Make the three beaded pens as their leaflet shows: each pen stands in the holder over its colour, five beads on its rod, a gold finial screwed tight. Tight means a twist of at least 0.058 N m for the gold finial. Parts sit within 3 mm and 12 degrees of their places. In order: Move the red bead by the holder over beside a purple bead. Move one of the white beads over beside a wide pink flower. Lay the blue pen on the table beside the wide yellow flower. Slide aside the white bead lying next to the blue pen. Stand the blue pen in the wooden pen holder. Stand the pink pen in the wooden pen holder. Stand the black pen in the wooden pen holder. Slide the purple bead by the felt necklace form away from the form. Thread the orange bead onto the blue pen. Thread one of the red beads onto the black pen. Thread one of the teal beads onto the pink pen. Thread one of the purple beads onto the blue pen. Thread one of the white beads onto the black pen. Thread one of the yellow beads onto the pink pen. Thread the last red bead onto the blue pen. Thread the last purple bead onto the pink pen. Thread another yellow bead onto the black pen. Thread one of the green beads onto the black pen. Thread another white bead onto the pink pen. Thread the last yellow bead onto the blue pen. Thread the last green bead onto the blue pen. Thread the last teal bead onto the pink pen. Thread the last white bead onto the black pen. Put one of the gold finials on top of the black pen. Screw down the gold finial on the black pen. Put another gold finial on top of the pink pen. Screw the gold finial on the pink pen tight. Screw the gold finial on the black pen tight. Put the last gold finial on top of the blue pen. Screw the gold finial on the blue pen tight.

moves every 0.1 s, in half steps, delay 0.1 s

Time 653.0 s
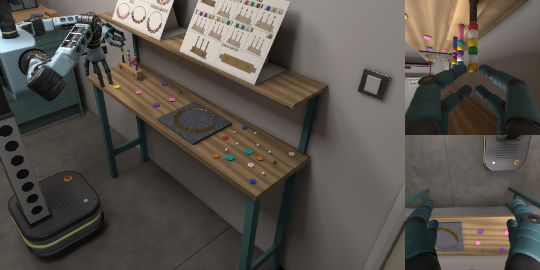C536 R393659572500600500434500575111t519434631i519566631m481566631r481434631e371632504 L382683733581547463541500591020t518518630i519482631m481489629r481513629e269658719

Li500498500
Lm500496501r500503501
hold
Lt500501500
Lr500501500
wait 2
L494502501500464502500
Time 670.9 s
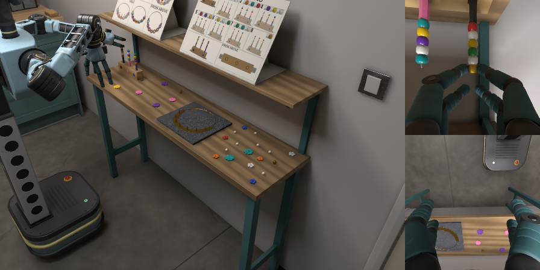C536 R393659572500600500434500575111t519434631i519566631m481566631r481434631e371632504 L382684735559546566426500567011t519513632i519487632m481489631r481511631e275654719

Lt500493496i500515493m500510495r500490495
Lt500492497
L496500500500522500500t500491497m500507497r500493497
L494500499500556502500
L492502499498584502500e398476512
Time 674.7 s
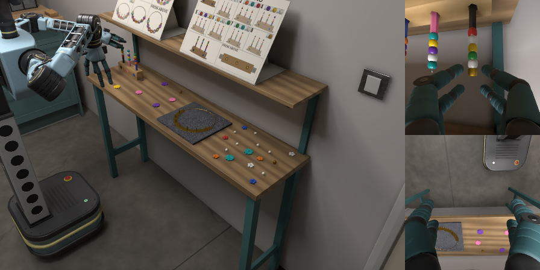C536 R393659572500600500434500575111t519434631i519566631m481566631r481434631e371632504 L382685735572549549444500583025t518521631i519479631m481479631r481520631e267653720

L498496500502474498500t500496500i500505500m500505500r500495500
Lt500496500i500505500m500505500r500495500
Lt500496500i500505500r500495500
Lt500496500i500505500m500505500r500495500
Lt501500500i500501500m500501500r500499500
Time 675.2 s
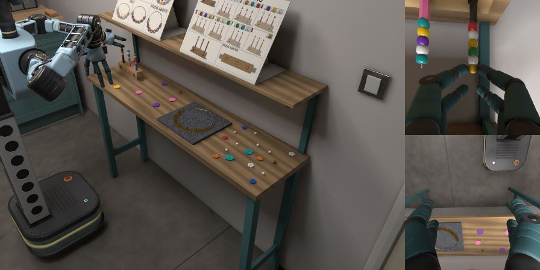C536 R393659572500600500434500575111t519434631i519566631m481566631r481434631e371632504 L382684735560547565426500567013t518514631i519486631m481486631r481513631e275654719

Lt500497499i500506498m500505498r500495498
Lt500494497i500511495m500509496r500491496
Lt500492496i500513494m500511495r500489495
L496500502500524500500m500508496r500492496
L494500499500560500500t500492497i500512495m500507497r500493497
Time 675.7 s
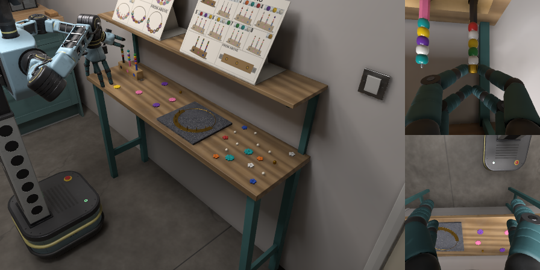C536 R393659572500600500434500575111t519434631i519566631m481566631r481434631e371632504 L382684735560547565426500568009t518513630i519488631m481493629r481506629e275654719

L492502499500588502500
L490502499498600500500e407464509
Re502498502 L492500501498594498500e435452503
Re500498500 L493494505498578496500e466456501
L497490510499564494500
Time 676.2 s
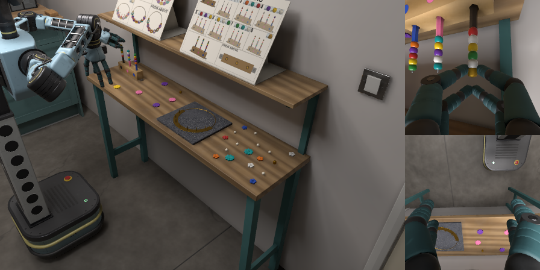C536 R392659572500600500434500575111t519434631i519566631m481566631r481434631e371633504 L382685733583549526470500596008t518512630i519488631m481494629r481506629e261649721

L499490510501556494500
L501492508500562496500e520556498
L504492504500580498500
L502492498498582496500t500496499i500507497m500504498r500496498
L501490494497560492500t500499500i500501500m500501500r500499500
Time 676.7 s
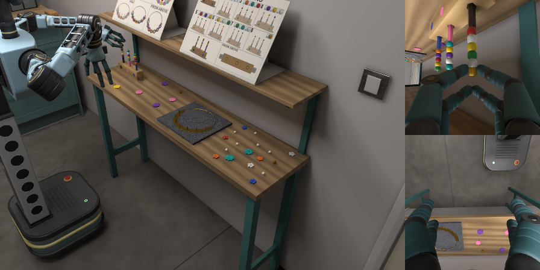C536 R393659572500600500434500575111t519434631i519566631m481566631r481434631e371632504 L382685735586550486516500599008t518512630i519488631m481494629r481506629e262653720

Lt500502500i500498500m500498500r500502500
Lt500504500i500497500m500496500r500504500
Lt500508500i500494499m500491500r500510500
Lt500508501i500494500m500490502r500511502
Lt500504501m500491502r500510502
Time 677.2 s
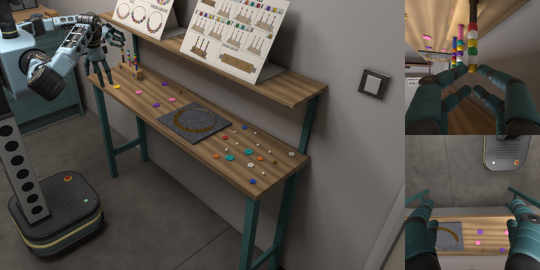C536 R393659572500600500434500575111t519434631i519566631m481566631r481434631e371632504 L383684734581546464541501591017t519517630i519484631m481489629r481510629e269657720

hold
Lm500496501r500504501
hold
hold
L494500501502466502500
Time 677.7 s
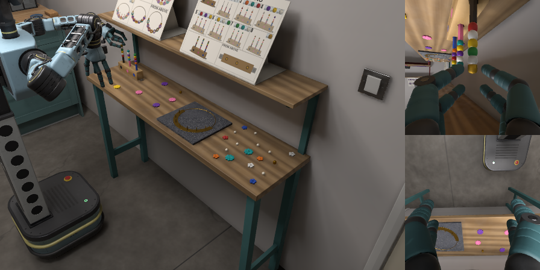C536 R393659572500600500434500575111t519434631i519566631m481566631r481434631e371632504 L383684734581547464541501591025t519521631i519480631m481480631r481520631e269657720

L490502501502432502500
L488498497502422500500
L489494491500430496500
L493494489498442496500
L497498490498448498500
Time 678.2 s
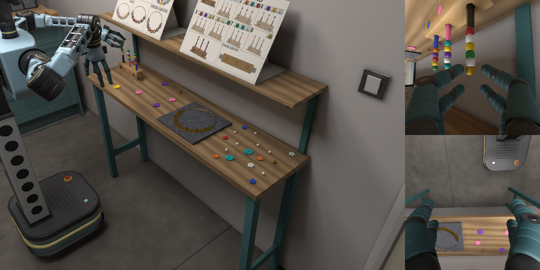C536 R392659572500600500434500575111t519434631i519566631m481566631r481434631e371632504 L381684735587548501500499600025t519520631i519480631m481479631r481521631e259650721

L503500490498438500500
L506496497500420498500t500498500i500502500m500503500r500497500
L506488503503424494500t500495500i500505500m500505500r500494500
L504484504503448492500t500495500m500505500
Lt500495500i500505500m500505500r500494500
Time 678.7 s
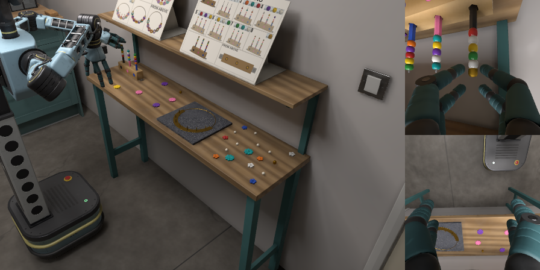C536 R393659572500600500434500575111t519434631i519566631m481566631r481434631e371632504 L382685734579549538456500590019t519517631i519482631m481482631r481517631e262650721

Lt500495500i500505500m500505500r500494500
Lt500495500i500505500m500505500r500494500
Lt500495500i500505500m500505500r500494500
Lt500500499i500500499m500505500r500494500
L498500500m500505500r500494500
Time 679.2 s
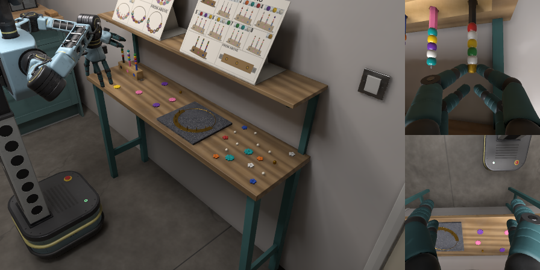C536 R393659572500600500434500575111t519434631i519566631m481566631r481434631e371632504 L382684735576547544450500587010t519512632i519486632m481489631r481509631e264651721

Lt500501499i500500499m500505500
Lt500497499i500505498m500503498r500497498
L498500500500508500500t500488495i500518492m500516491r500484490
L498500500500520500500t500480490i500530484m500527482r500472481
L498498500500530500500t500477488i500534479m500532478r500468477
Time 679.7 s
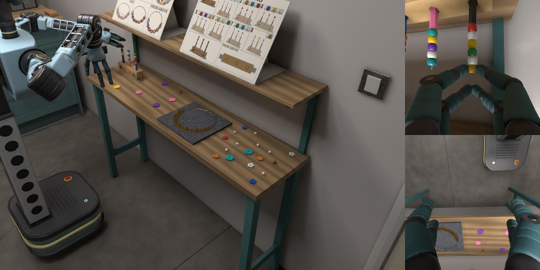C536 R393659572500600500434500575111t519434631i519566631m481566631r481434631e371632504 L382684734578547541454500589007t519511630i519488630m481494630r481504630e263651721

L498498500500534500500m500531478r500469477
L498498500500536500500
L498498500500538498500
L498500500500538498500
L498500500500538500500
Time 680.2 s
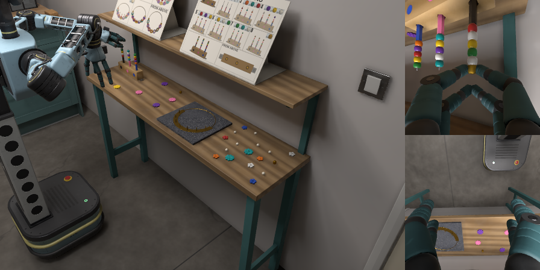C536 R393659572500600500434500575111t519434631i519566631m481566631r481434631e371632504 L383684734585548522475500597007t518510630i519488630m481494630r481504630e260649721

L498498502500536500500
L498498504500534500500
L500498504500534498500
L500498502500536498500
L498498500500538498500
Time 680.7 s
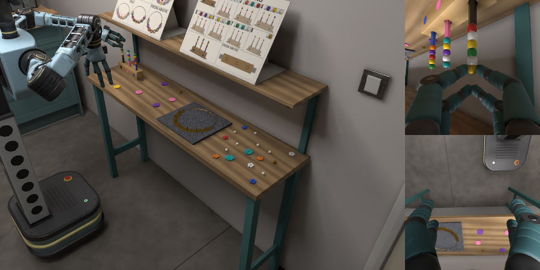C536 R393659572500600500434500575111t519434631i519566631m481566631r481434631e371632504 L383684734588548498502500600007t518510630i519488630m481494630r481504630e260648721

L498498500500538498500
L498498498500538498500
L498498500500538500500
L498498500500538500500
L498498500500538500500
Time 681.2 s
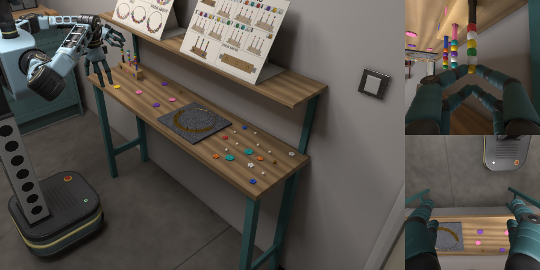C536 R393659572500600500434500575111t519434631i519566631m481566631r481434631e371632504 L383684734585548477526500597007t519510630i519488630m481494630r481504630e263654720

L498498498498528498500
L498498498500518498500
hold
hold
L498498498500500500500
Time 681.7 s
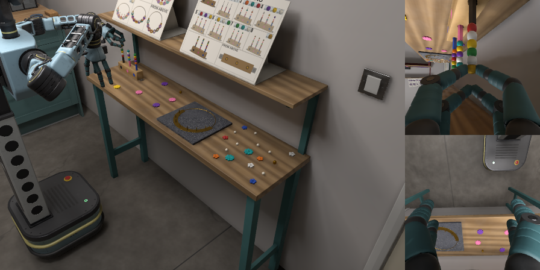C536 R393659572500600500434500575111t519434631i519566631m481566631r481434631e371632504 L383684734580547464541500591007t519510630i519488630m481494630r481504630e269656720

hold
Lt500486494i500524488m500521488r500479487
Lt500497499i500506498m500505498r500495498
L498498498498498500500t500502500i500498500m500498500r500502500
Lt500503500i500497500m500497500r500503500
Lt500506500i500494500m500492500r500508500
Lt500510500i500491499m500489500r500513500
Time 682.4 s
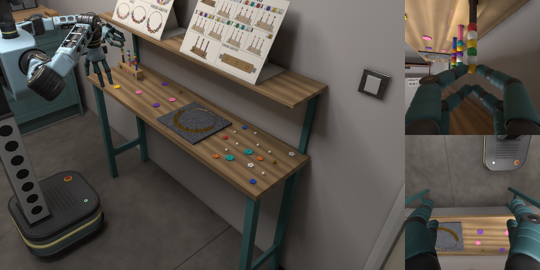C536 R393659572500600500434500575111t519434631i519566631m481566631r481434631e371632504 L383684734581547464540501591013t519513630i519485631m481491630r481507630e269656720

Lt500508501i500494500r500513501
Lt500503500i500498500m500493500
Lt500500501
L481496506r500502500
L460494516502500498500t500501501i500499501m500498501r500502500
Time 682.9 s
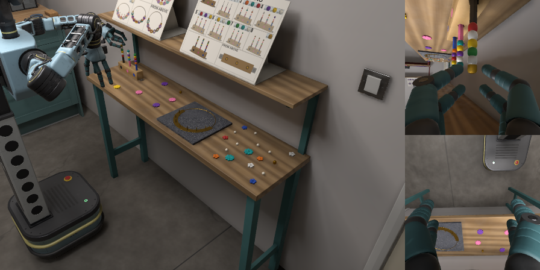C536 R393659572500600500434500575111t519434631i519566631m481566631r481434631e371632504 L383684734581547464540501591026t519521631i519479631m481480631r481520631e269656720

L444496512502500500500t500501500
L442500498504498502500i500499500
L449510467503492508500m500499500
L458522435505488513500e434476499
L473532411506484517500
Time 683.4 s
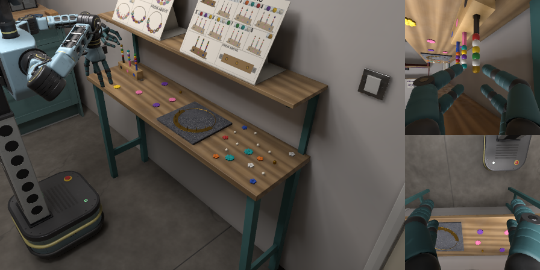C536 R393659572500600500434500575111t519434631i519566631m481566631r481434631e371632504 L374684734581549466539500592028t519522631i519478631m481478631r481522631e260655720

L484544398506482519500
L504558402506480519500
L521572412504478521500
L538586425504478521500
L549594435504478521500
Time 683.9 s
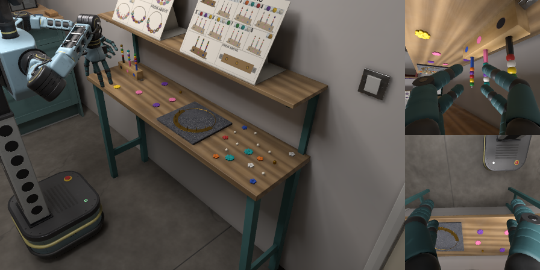C536 R393659572500600500434500575111t519434631i519566631m481566631r481434631e371632504 L372696715577561481524500597028t519522631i519478631m481478631r481522631e256650720

L543574454503484514500
L525544472501490508500
hold
L500504496502498502500
L498500500
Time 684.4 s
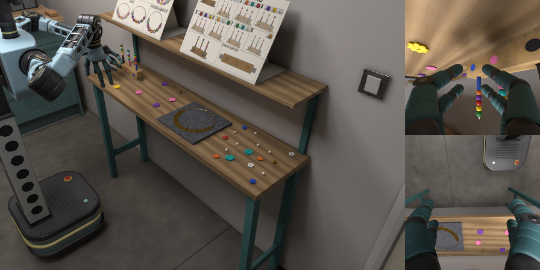C536 R393659572500600500434500575111t519434631i519566631m481566631r481434631e371632504 L379708707573568488515500599028t519522631i519478631m481478631r481522631e265650721

hold
hold
B500499500
B500494500
B501486500
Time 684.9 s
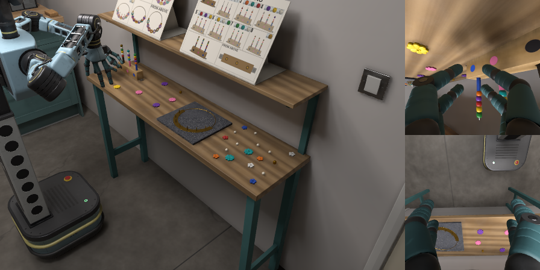C536 R393659572500600500434500575111t519434631i519566631m481566631r481434631e372632503 L379708707572568489515500599028t519522631i519478631m481478631r481522631e266650720

B501477501
B502468501
B502459501
B502452501
B503446502
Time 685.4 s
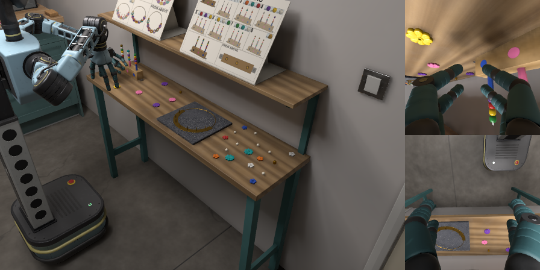C536 R404659561500600500434500575111t519434631i519566631m481566631r481434631e385632490 L390708696573568489515500599028t519522631i519478631m481478631r481522631e279650707

B503442502
B503438501
B503435501
B503434502
B503434502
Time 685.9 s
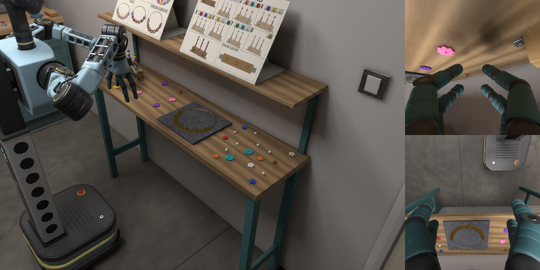C536 R427659538500600500433500575111t519434631i519566631m481566631r481434631e409632467 L412708673573568490514500599028t519522631i519478631m481478631r481522631e301650683

B503436502
B503438501
B503442501
B503448501
B503454502
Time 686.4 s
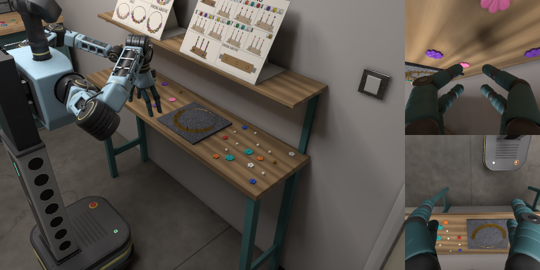C536 R449660516499600500433499574111t519434631i519566631m481566631r481434631e428632449 L433708652573568490514500599028t519522631i519478631m481478631r481522631e320650664

B502461501
B501469501
B501478500
B501487500
hold
